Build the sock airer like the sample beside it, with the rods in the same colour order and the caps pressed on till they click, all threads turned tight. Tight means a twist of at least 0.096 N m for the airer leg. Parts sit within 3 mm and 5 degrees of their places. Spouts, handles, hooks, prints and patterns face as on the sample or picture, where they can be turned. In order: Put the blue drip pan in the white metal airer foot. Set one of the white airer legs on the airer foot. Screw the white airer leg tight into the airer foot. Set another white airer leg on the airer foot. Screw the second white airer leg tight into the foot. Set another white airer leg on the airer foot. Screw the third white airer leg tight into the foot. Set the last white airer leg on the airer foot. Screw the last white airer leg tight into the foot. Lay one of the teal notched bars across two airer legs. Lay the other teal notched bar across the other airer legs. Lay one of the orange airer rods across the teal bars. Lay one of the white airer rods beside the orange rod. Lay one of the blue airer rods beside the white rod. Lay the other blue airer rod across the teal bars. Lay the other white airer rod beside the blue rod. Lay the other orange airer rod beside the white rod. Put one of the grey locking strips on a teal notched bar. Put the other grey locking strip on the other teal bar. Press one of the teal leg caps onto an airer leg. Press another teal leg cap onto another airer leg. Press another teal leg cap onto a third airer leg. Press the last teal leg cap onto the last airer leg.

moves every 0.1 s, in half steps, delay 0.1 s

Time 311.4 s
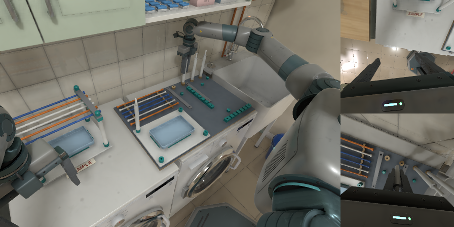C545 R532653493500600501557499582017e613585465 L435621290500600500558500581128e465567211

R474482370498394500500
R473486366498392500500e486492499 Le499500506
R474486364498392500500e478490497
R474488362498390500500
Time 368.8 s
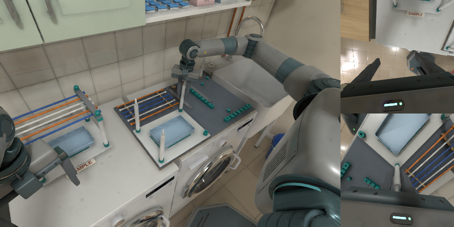C545 R526656437500600500401500513027e607592464 L435621290500600500558500581128e465567211

R502498500500348500500
R502498500500346500500
R502498499500346500500
R502498499500362500500e498494501
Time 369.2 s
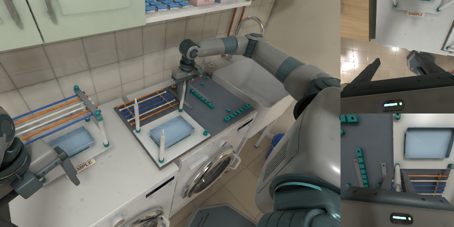C545 R526656437500600500424500435027e607591464 L435621290500600500558500581128e465566211

R502498499500440500500 Le499500504
R502498500500530500487
R502496500500602500500
R504500501500636500500
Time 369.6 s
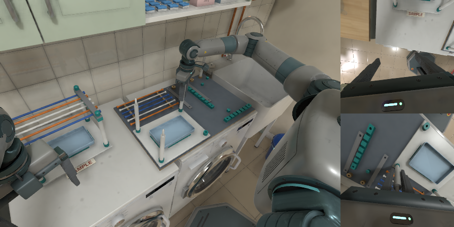C545 R526656437500600500445500417018e607590464 L435621290500600500558500581128e465566211

R504500501500648500500
R502500500500652500495
R502500500500652500500
R502500500500652500500
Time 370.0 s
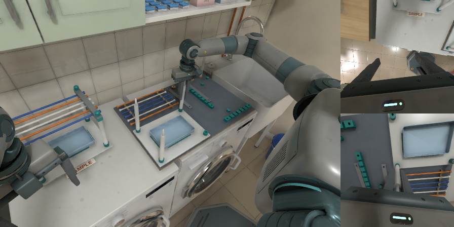C545 R526656437500600500402500481017e607591464 L435621290500600500558500581128e465566211

R502500500500652500500
R502500500500654500500e496502499
R502500500500654500500
R502500500500654500500
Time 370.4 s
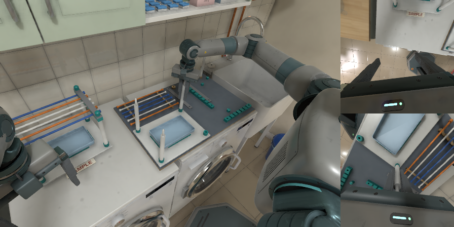C545 R526656437500600500420500560017e607592464 L435621290500600500558500581128e465566211

R502500500500654500500
R502500500500654500500
R502500500500654500500
R502500500500654500500e494502499
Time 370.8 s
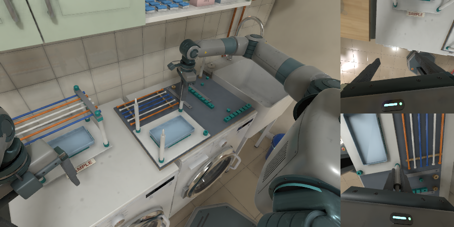C545 R526656437500600500491500600017e607593464 L435621290500600500558500581128e465566211

R502500500500652500500
R502500500500652500500
R502500500500652500500
R501500502500654500500
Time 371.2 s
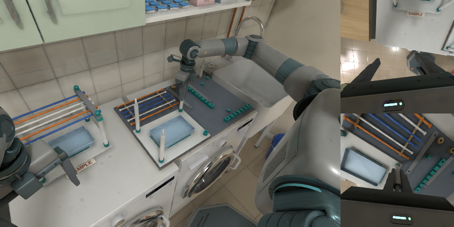C545 R526656437500600500567500574017e607593464 L435621290500600500558500581128e465567211

R501500502500654500500
R501500502500654500500e494502499
R501500502500654500500
R501500502500646500500
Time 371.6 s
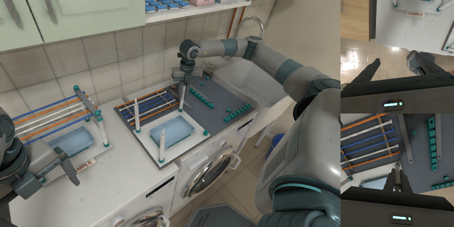C545 R526656436500600500600500500017e607594464 L435621289500600500558500581128e465567211

R501500502500608500500
R501500502500562500500
hold
hold
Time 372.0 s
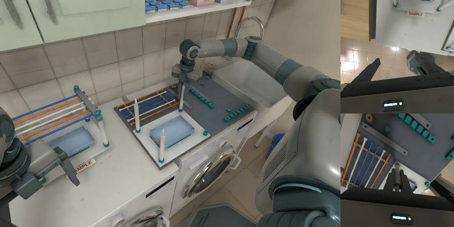C545 R526656437500600500585500447017e607595464 L435621290500600500558500581128e465567211

hold
hold
R502500500
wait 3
R502500500500454500510
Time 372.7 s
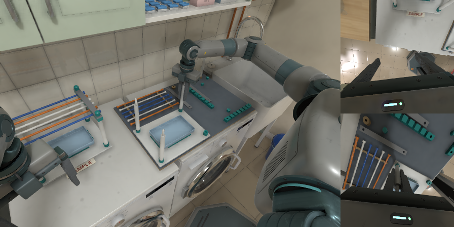C545 R526656437500600500583500445017e607595464 L435621290500600500558500581128e465567211

R504500501500406500500
R504500501500368500500
R504498501500354500500
R502498499500350500500
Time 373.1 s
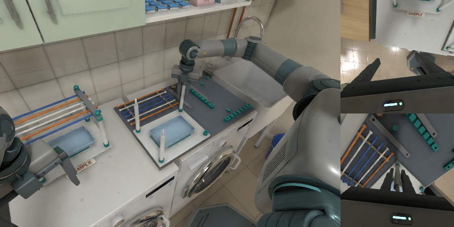C545 R526656437500600500599500489027e607595464 L435621290500600500558500581128e465567211

R502498499500348500500e496494499
R502498499500346500500
R502498500500346500500
R502498500500346500500
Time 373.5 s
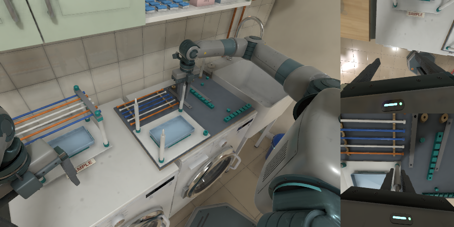C545 R526656437500600500575499566027e607594464 L435621290500600500558500581128e465566211

R502498500500346500500
R502498500498346500500e500490502
R502498499498348500500
R502498500498348500500
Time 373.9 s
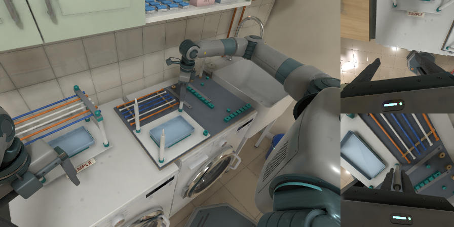C545 R526656437500600500502500600027e607593464 L435621290500600500558500581128e465567211

R502498500500348500500
R502498500500346502500
R504498499500346502500
R502498499500346500500e496496499
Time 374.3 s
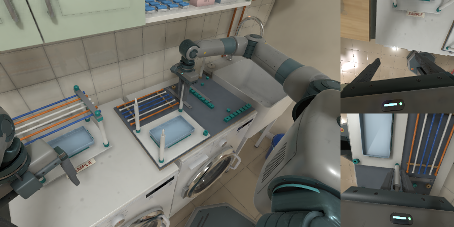C545 R526656437500600500427500569027e607592464 L435621290500600500558500581128e465567211

R502498499500348500500
R502500500500348500500
R502500500500348500500
R502500500500346500500
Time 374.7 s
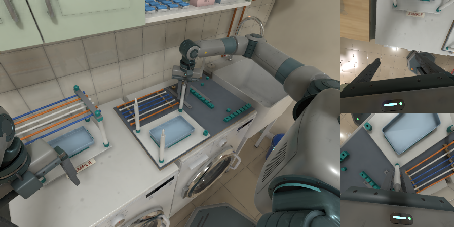C545 R526656437500600500400500492027e607592464 L435621290500600500558500581128e465567211

R502498500500346500500e494496499
R502498499500346500500
R502498499500362500500
R502500499500440500500
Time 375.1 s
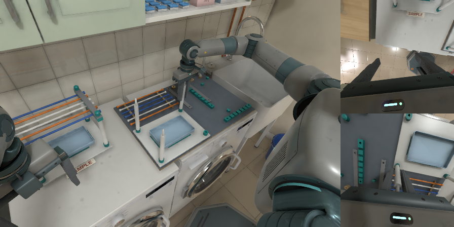C545 R526656437500600500439500421027e607591464 L435621290500600500558500581128e465566211

R502500500500530500487
R502498500500602500500e494500499
R502498500500636500500
R502498499500648500500
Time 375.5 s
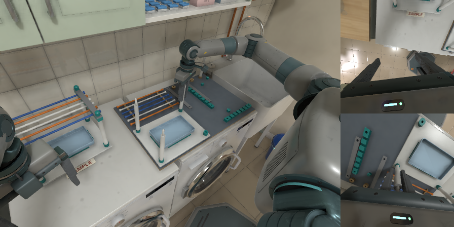C545 R526656437500600500431500428027e607591464 L435621290500600500558500581128e465566211

R502498499500650500500
R502498499500652500500e494504499
R502498499500652500500
R502498499500654500500
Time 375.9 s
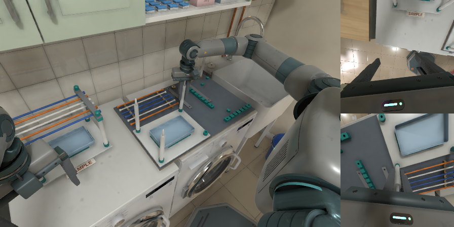C545 R526656437500600500400500502017e607592464 L435621290500600500558500581128e465566211

R502498499500654500495
R502498500500654500500e494502499
R502498500500654500500
R502498500500654500500
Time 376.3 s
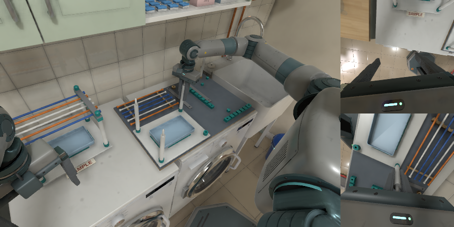C545 R526656437500600500434500575017e607593464 L435621290500600500558500581128e465566211

R502498500500654500500
R500498500500652500500e492504498
R500498500500652500500
R500498500500654500500
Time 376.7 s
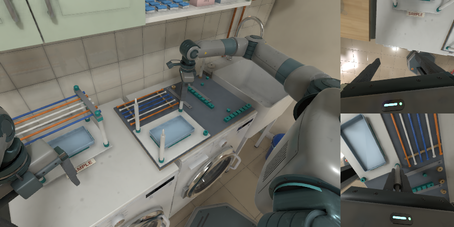C545 R527656437500600500511500599017e607594464 L435621290500600500558500581128e465566211

R500498502500654500500
R501498502500654500500e496504499
R501498502500654500500
R501498502500654500500
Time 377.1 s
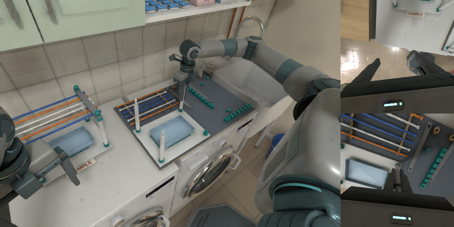C545 R526657436500600500581500558017e607594464 L435621290500600500558500581128e465567211

R501498502500654500500
R501498502500654500500e496502499
R501498502500646500500
R501498502500606500500
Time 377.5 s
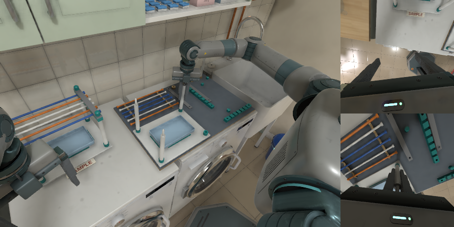C545 R526657436500600500598500479017e607595464 L435621290500600500558500581128e465566211

R503498503500562500500
hold
hold
hold
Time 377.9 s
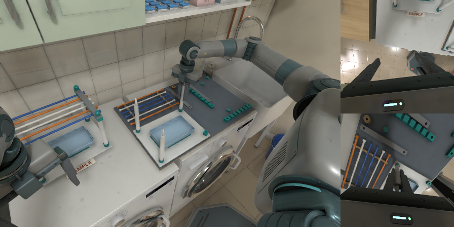C545 R526657436500600500584500445017e607595464 L435621290500600500558500581128e465566211

hold
R503498503500454500510
R503498503500406500500
R502498500500368500500
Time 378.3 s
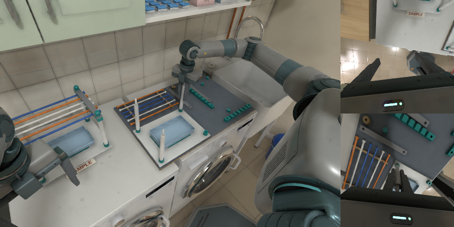C545 R526657437500600500588500453027e607595464 L435621290500600500558500581128e465566211

R502498500500354500500e496494499
R502498499500350500500
R502498499500348500500
R502500499500346500500
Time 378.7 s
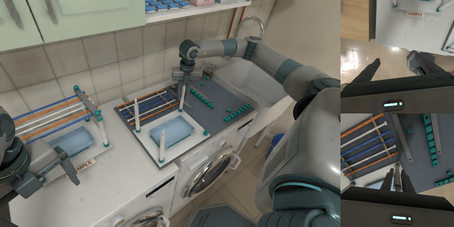C545 R526656437500600500596500529027e607594464 L435621290500600500558500581128e465566211

R502500500500346500500
R502498500500346500500e500490502
R502498500500346500500
R502498499500346500500
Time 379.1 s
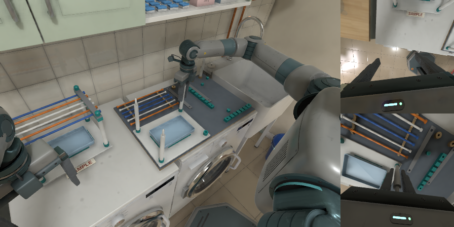C545 R526657437500600500542499591027e607593464 L435621290500600500558500581128e465567211

R502498499498348500500
R502498499498348500500
R504498501498348500500
R504498501500346500500e496496499
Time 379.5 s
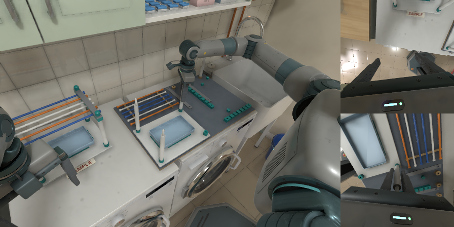C545 R526656437500600500461500592027e607593464 L435621290500600500558500581128e465567211

R502498500500346500500
R502498500500346500500
R502500499500346500500
R502500499500348500500
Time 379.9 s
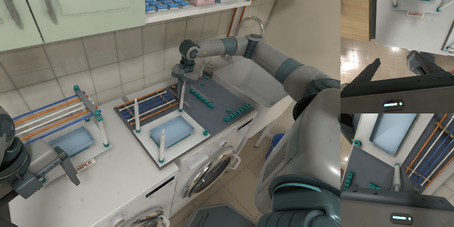C545 R526656437500600500406500533027e607592464 L435621290500600500558500581128e465566211

R502500499500348500500e496496499
R502498500498348500500
R502498500498346500500
R502498500500346500500
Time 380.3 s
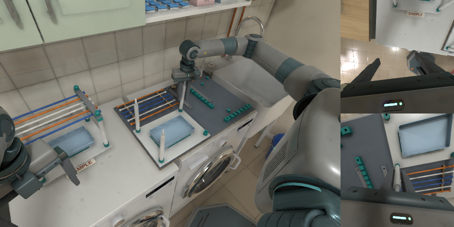C545 R526657437500600500412500453027e607592464 L435621290500600500558500581128e465566211

R502498499500362500500
R502498499500440500500e498496501
R502498499500530500487 Le496506507
R502498500500602500500
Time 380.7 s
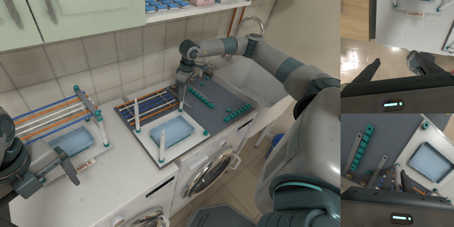C545 R526657437500600500455500411024e607591464 L435621290500600500558500581128e465567211

R502498500500636500500
R502498500500648500495
R502498500502652500500
R502498500502652500500
